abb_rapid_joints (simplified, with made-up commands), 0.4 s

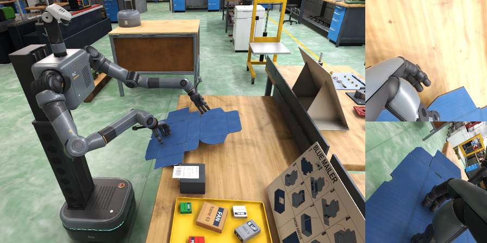R joints 23 32 -47 106 41 -54 -35, 531 -17 10, 34 -4 -94, 12 99 0, 55, tips 17 11 124, 27 83 125, 6 83 125, -16 83 121. L joints 43 21 -9 51 52 -53 105, 793 225 71, 54 -81 -22, -26 -41 87, 48, tips 17 -14 124, 26 -79 124, 6 -79 124, -15 -79 121. Torso joints 675. Base. Camera 763 -1159 843, -8 84 -53, 100 8 -4
T_ROB_R: MoveAbsJ [22.7,32.0,-47.1,106.1,41.2,-54.4,-35.2], v10, fine, tool0;
T_ROB_R: g_MoveTo 55.2;
T_ROB_R: Set_thumb [17.0,11.1,124.1];
T_ROB_R: Set_index [26.8,82.9,124.8];
T_ROB_R: Set_middle [5.6,82.8,124.5];
T_ROB_R: Set_ring [-15.8,83.3,121.1];
T_ROB_L: MoveAbsJ [42.7,21.3,-9.0,50.8,51.9,-53.1,104.9], v10, fine, tool0;
T_ROB_L: g_MoveTo 48.1;
T_ROB_L: Set_thumb [16.5,-14.5,123.5];
T_ROB_L: Set_index [26.5,-79.1,124.5];
T_ROB_L: Set_middle [5.6,-79.1,124.2];
T_ROB_L: Set_ring [-15.5,-79.4,121.1];
Set_torso [675.0];
Set_base [0.0,0.0,0.0];

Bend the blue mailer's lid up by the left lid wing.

T_ROB_R: MoveAbsJ [22.8,32.0,-47.2,106.0,41.0,-54.5,-35.2], v10, fine, tool0;
T_ROB_R: g_MoveTo 55.5;
T_ROB_R: Set_thumb [17.0,10.9,124.0];
T_ROB_R: Set_index [26.9,83.0,125.0];
T_ROB_R: Set_middle [5.6,83.2,124.5];
T_ROB_R: Set_ring [-16.2,83.0,121.1];
T_ROB_L: MoveAbsJ [51.7,17.1,-11.1,37.1,52.4,-48.2,103.2], v150, fine, tool0;
T_ROB_L: g_MoveTo 48.5;
T_ROB_L: Set_thumb [16.7,-15.1,123.6];
T_ROB_L: Set_index [26.2,-79.3,124.5];
T_ROB_L: Set_middle [5.6,-78.8,124.3];
T_ROB_L: Set_ring [-15.8,-79.2,121.1];
